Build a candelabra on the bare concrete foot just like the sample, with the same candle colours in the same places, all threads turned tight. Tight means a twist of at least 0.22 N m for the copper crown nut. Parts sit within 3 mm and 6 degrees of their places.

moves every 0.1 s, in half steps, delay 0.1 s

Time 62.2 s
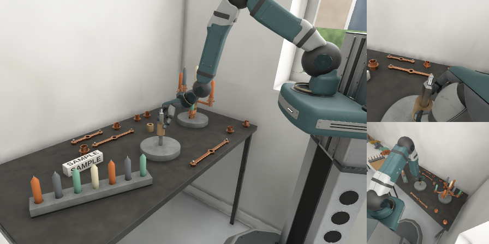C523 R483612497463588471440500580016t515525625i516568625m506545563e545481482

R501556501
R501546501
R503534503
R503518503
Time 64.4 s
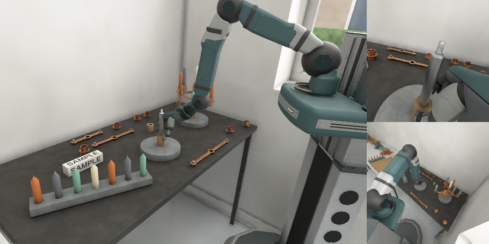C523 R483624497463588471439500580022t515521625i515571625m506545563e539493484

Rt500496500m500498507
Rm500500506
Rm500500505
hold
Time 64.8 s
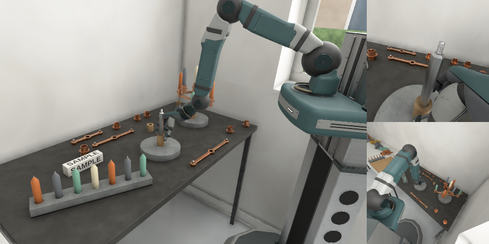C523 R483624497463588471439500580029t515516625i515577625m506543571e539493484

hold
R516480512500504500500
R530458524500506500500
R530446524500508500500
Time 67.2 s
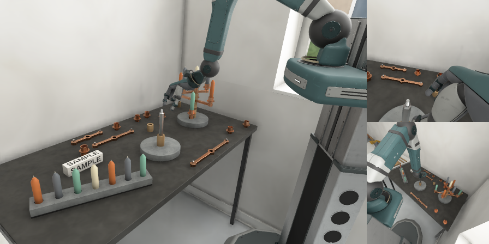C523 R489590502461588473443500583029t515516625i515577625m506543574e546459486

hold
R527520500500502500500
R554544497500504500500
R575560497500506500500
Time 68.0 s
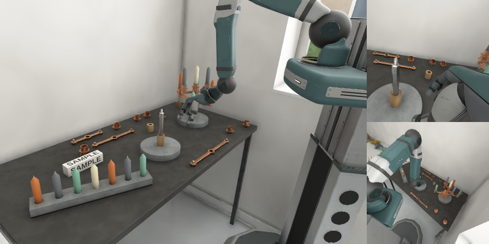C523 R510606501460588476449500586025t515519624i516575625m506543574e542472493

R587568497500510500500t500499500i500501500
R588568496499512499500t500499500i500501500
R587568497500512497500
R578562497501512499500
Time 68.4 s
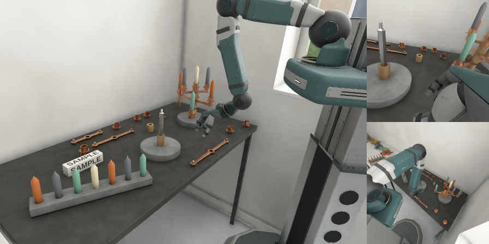C523 R528621500459589479455500589024t515520624i515574625m506543574e541490500

R570554497500510500500
R560546497500510500500
R545536500501508499500
R527520500
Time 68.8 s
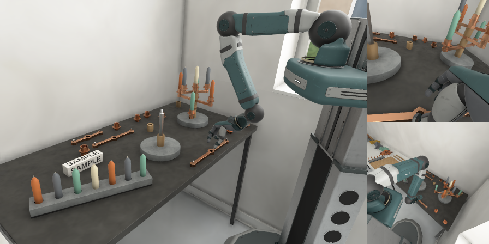C523 R541631499458589482461500592024t515520624i515575625m506543574e544507507

R511506501500502500500
R501500501
hold
R497502500
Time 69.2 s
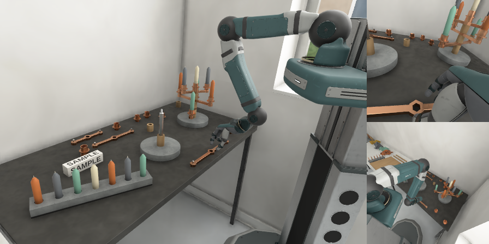C523 R544634499458589484463500593024t515520624i515575625m506543574e545511508

R489514497500496500500
R479524492500494500500
R483528493500494500500
R493526498
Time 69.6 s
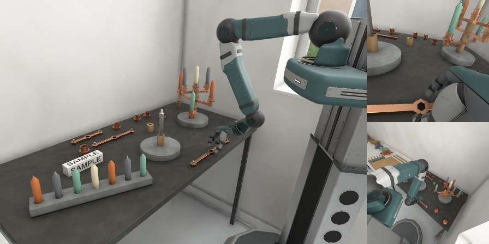C523 R541637498458589482461500592024t515520624i515575625m506543574e544513507

R500516500
hold
R500500500
hold
Rt500505500i500496500
hold
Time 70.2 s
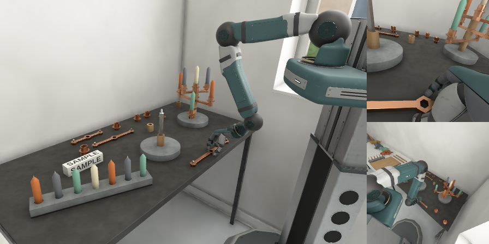C523 R541640498458589482460500592024t515520624i515575625m506543574e544516506

Ri500496500
Rt500504500i500496500
Rt500504500i500496500
Ri500499500
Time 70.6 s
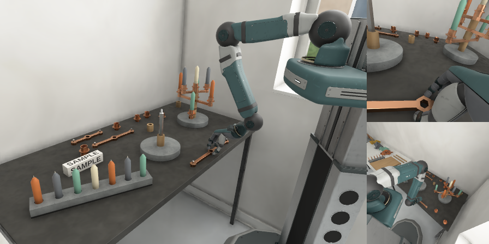C523 R541640498458589482460500592017t515525624i515570625m506543574e544516506

Rt500504500i500501500
Rt500502499i500497499
Rt501509498i501488498m500500498
Rt501516495i502482495m500500497
Rt501518495i502481495m500500497
Rt501519494i502481494m500500497
Rm500500497
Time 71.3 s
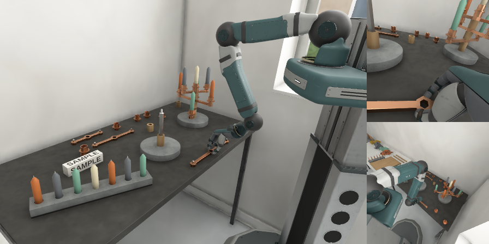C523 R541640498458589482460500592012t515528624i515568625m506543571e544516506

Rm500500497
Rm500500497
R499496496
R491478478500492500500m500500497
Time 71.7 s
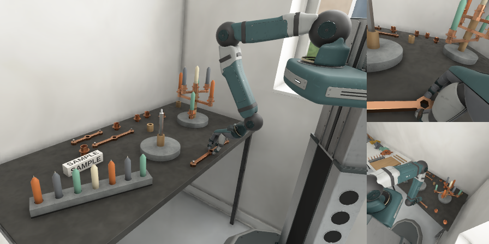C523 R541640498458589482460500592012t515529624i515568625m507543567e544516506

R480458456500482500500
R468450429500472500500
R461450409500466500500m500501498
R457454399500462500500
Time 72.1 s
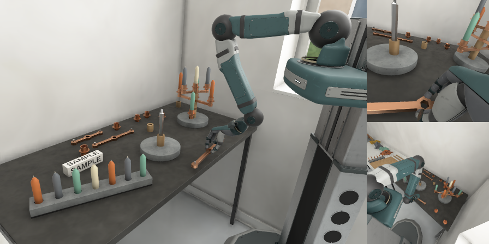C523 R536632487462589476447500585012t514529624i515568625m507543565e538510498

R456458397500462500500
R456460397499462501500
R455458396499464501500
R456458394499464501500
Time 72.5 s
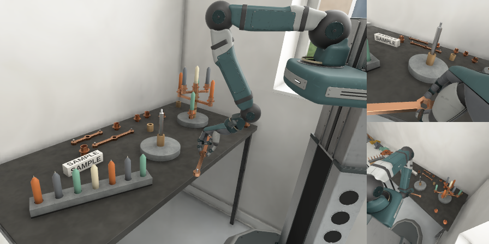C523 R527624466469589467426500568013t514529624i515568625m507544563e530500477

R456458394500466500500
R457458396500468500500
R457458396500468500500
R459456394499470501500
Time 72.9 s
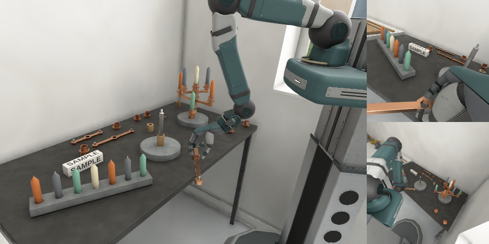C523 R520617448478589461413500550013t514529624i515568625m507544563e529488456

R463456393499472501500
R474454394500472500500t504518495m500501499
R489450395500472500500
R510448394499474499500
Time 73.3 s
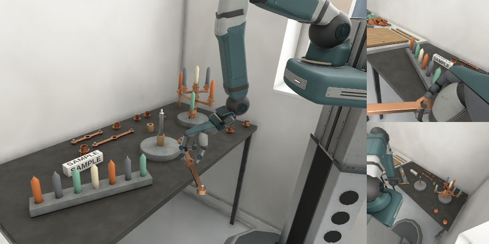C523 R512607423487590457404500528013t514529624i515568625m507545563e534476439

R528448397497474500500
R542446403499472501500
R550446406500472500500
R553446407500472500500
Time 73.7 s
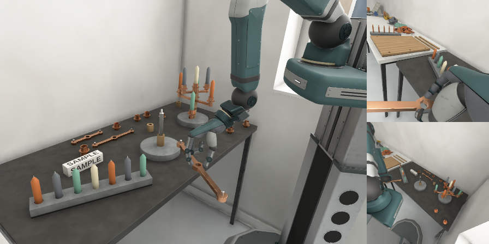C523 R518596402496589456400500509013t515528624i515568625m507545562e544464426

R556448407500472500500
R556448407499472501500
R556448407499474499500
R553448409499474499500
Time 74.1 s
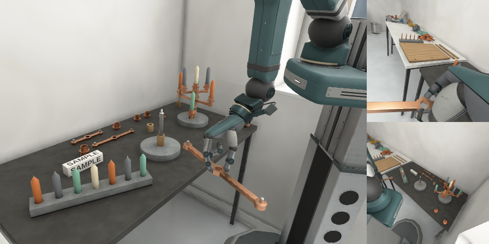C523 R529586383505590456401500489013t515528624i515568625m507545562e556454416

R551452413500476500500
R545458424499478501500
R537464440497484500500
R525476464499490499500
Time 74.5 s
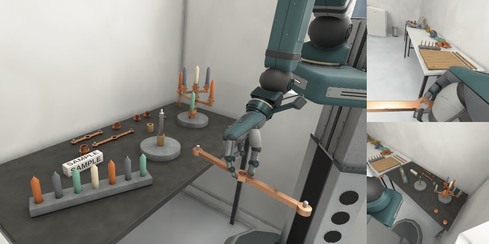C523 R538578368511590457403500474013t515528624i515568625m507545562e569446412

R512490486
hold
R500498500
B500500499
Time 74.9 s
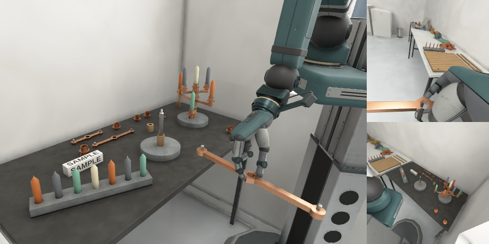C523 R541576364514589457405500470013t515528624i515568625m507545562e572444411

B499500492
B496500479
B493500463
R500496503 B491500449
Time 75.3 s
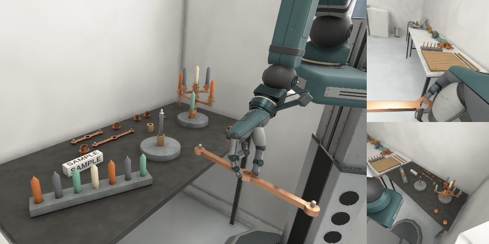C523 R539576367512589457404500473013t515528624i515568625m507545562e572444412

R498496504 B490501438
B488501430
B487501426
B487501426
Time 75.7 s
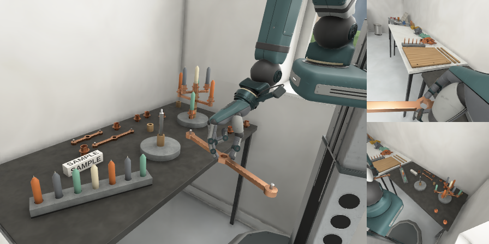C523 R528576384504589455400500492013t515528624i515568625m507545562e569444422

R501496501500500500500 B487501429
B488501435
B490501444
B493500457
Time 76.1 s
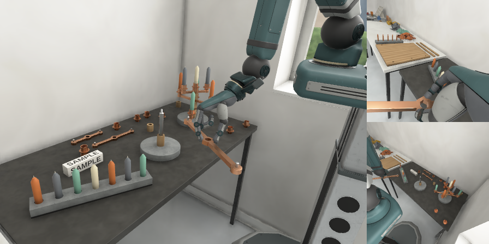C523 R522576403496589455401500510013t515528624i515568625m507545562e569444434

Rt501519494i503482495 B495500471
R501498499 B498500486
B503500490
B512500482
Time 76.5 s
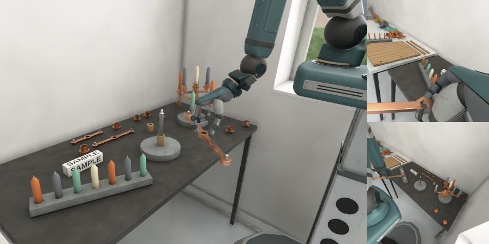C523 R519576412492589456402500519013t514529624i515568625m507545562e570444439

B522500464
B531499448
R497498505t504518494 B537498436
R500496503 B541497429
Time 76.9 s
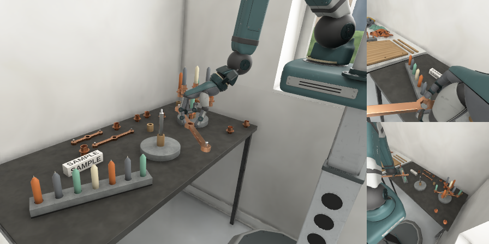C523 R508576432487589457405500530013t513529624i515568625m507545562e562444450

B543497428
B543497430
B540498435
B534498444
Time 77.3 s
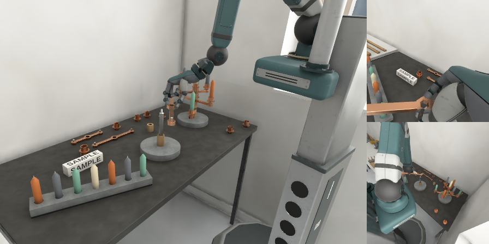C523 R492576471478589461413500549013t514529624i515568625m507545562e550444477

B526499456
B516499472
R503496497 B507499488
R503496495
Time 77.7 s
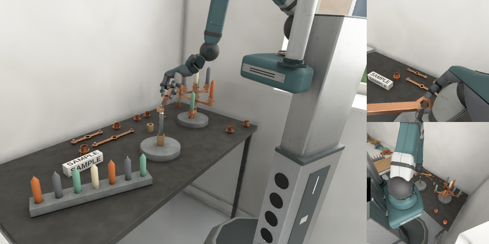C523 R488576494474589463419501559013t514529624i515568625m507545562e545444496

hold
hold
hold
R492514512500502500500 B500500500
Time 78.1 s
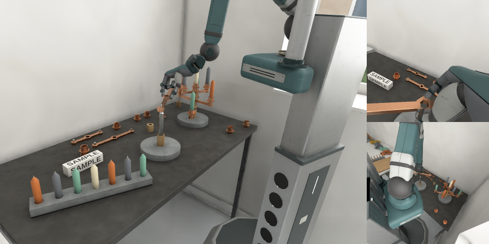C523 R488576493474589464419500559013t514529624i515568625m507545562e545444496

R485530522500504500500
R480536526500506500500
R480532526499506501500
R486528521
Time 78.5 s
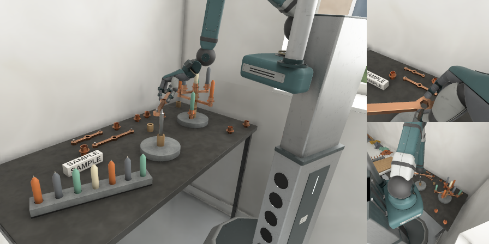C523 R485582497473589464421501561013t514529624i515568625m507545562e540449498

R489522518501504501500t504518494
R495510512
hold
R501496501
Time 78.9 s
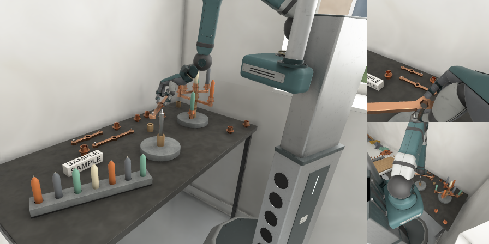C523 R482586500472589465422500563013t515529624i515568625m507545562e537454500

hold
R501498499
R504506486501496499500
R506514476503492497500
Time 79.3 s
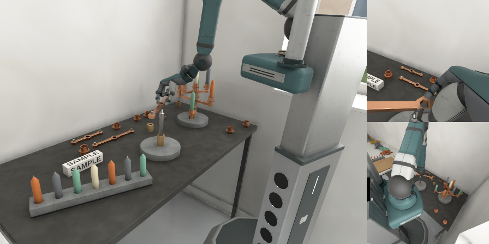C523 R483587500472589465422500563013t515529624i515568625m507545562e537454500

R504520480
R502522493500498500500
hold
R503502500
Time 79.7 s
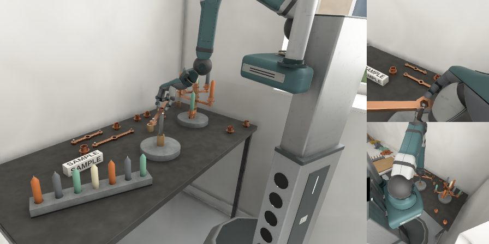C523 R483591496474590465420500560013t515529624i515568625m507545562e534458499

hold
hold
hold
R501498501
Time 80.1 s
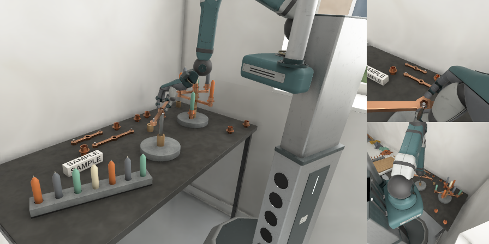C523 R483591496474590465420500560013t515529624i515568625m507545562e533458499

R501500501
R500504500
R500508500
R500508500
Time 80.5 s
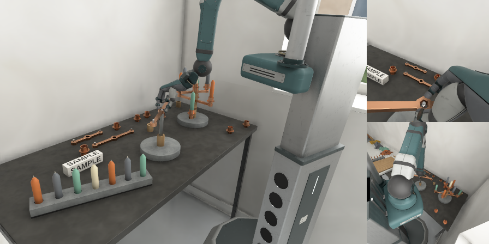C523 R483593496474590465420500560013t515529624i515568625m507545562e533459499

R501508501
R501508501
hold
hold
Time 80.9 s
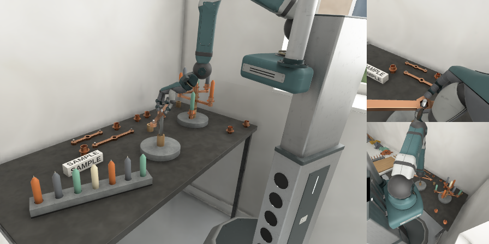C523 R483595496474590465420500560013t516529624i515568625m507545562e532461499

hold
hold
hold
hold
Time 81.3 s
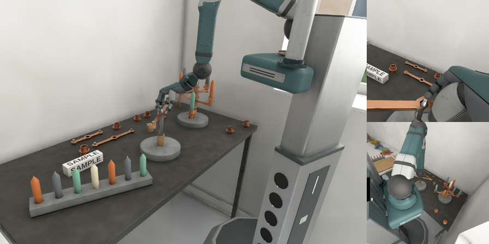C523 R483595496474590465420500560013t516529624i515568625m507545562e532461499

hold
R503524500
R503552500
R501570501t501518494i503481494
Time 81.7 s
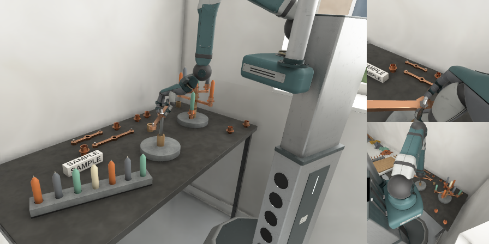C523 R483598496474590465420500560013t516529624i515568625m507545562e531463499

R501570501
R503564503
R504560502
R503554500
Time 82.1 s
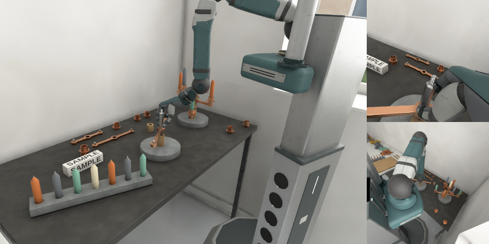C523 R483610496473590465420500560003t517535622i516561623m507545562e525477500

R503546500
R503528500
hold
hold
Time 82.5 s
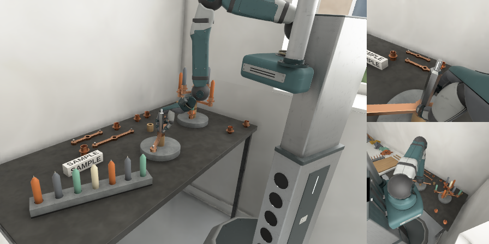C523 R483617497473590465420499560003t517535622i516560623m507545562e523484500

R503506500t500509498i501491498
R503500500t500503499i500497499
R503498500t500499500i500501500
Rt500497500i500503500
Rt500495500i500504500
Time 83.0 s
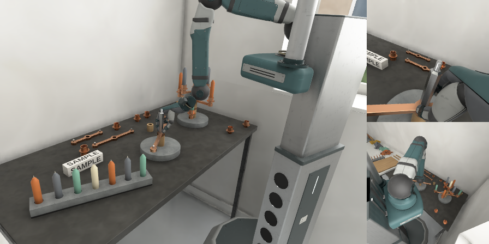C523 R483617497473590465420500560004t517534622i516562624m507545562e523483500

Rt499487501i500511501m500499505
Rt498488502i499512502m500499506
Ri499507502m500500506
R503496503t499496501m500500506
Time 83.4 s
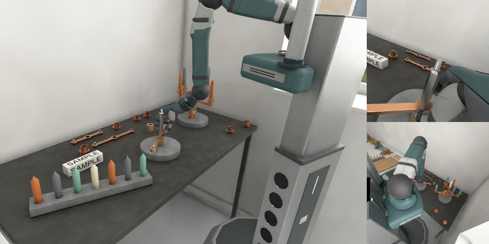C523 R483617496474590465420500560019t516524623i516572625m507544566e523483500

R512474516500504500500m500500505
R522448534500508500500t500499500m500499505
R530432551500512500500
R531428561500516500500
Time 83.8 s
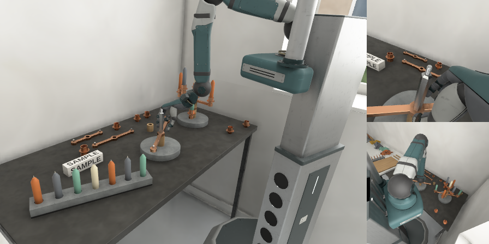C523 R485614499473590465421500562024t515520624i515574626m507544572e525478502

R529432574500518500500
R530440584500522500500i500501499
R531444588500522500500
R531444588500522500500
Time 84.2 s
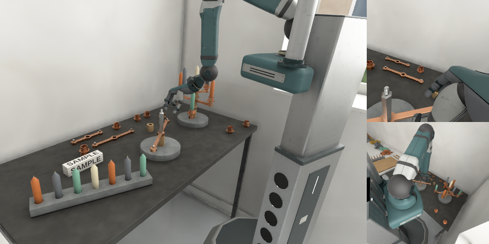C523 R492598515468590470431500572024t515520624i515574626m507544574e533464511

R531444588500522500500
R531444588500522500500
R531446585500522500500
R528448582500520500500
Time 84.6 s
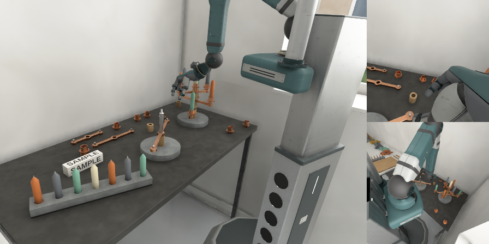C523 R497587530464590475442500581025t515520624i515575625m507544574e544452520

R525456572501518499500
R520464558501514499500
R512480535500508500500
hold
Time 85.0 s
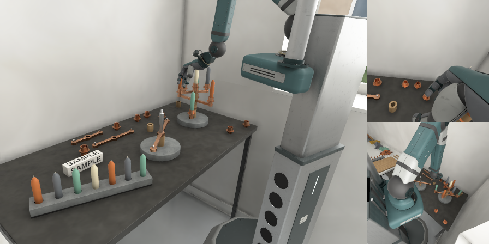C523 R503576547461590480455500589025t515520624i515575625m507544574e554444524

hold
R501500501
hold
B496500506
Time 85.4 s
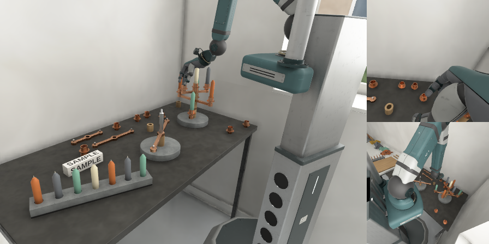C523 R503576549461590481456500590025t515520624i515575625m507544574e555444524

B488500517
B478499531
R502496493 B469499542
B461498552
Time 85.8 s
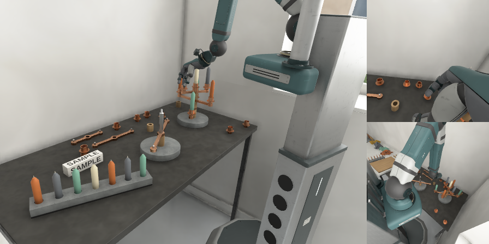C523 R502576540462590479452500588025t515520624i515575625m507544574e555444518

B455498561
R501500499 B450497569
B446496574
B444496578
